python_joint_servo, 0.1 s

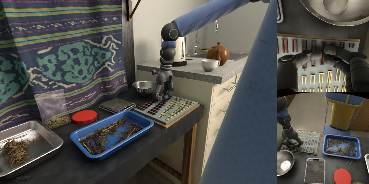R joints 110 39 -125 114 -60 -1 -124, 732 -207 33, 13 4 -99, 27 -96 0, 4, tips 0 -14 159, 15 13 161, -15 13 160. Torso joints 567. Base. Camera 49 311 385, 83 -45 -34, -49 -87 -4
arm.servo_j([1.926, 0.674, -2.175, 1.983, -1.047, -0.009, -2.167])
arm.gripper.move(0.004)
arm.move_thumb(0.000, -0.014, 0.159)
arm.move_index(0.015, 0.013, 0.161)
arm.move_middle(-0.015, 0.013, 0.160)
torso.move(0.567)
base.move(0.000, 0.000, 0.000)

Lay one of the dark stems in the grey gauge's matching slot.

arm.gripper.move(0.005)
arm.move_thumb(0.000, -0.015, 0.159)
arm.move_index(0.015, 0.012, 0.161)
arm.move_middle(-0.015, 0.013, 0.161)
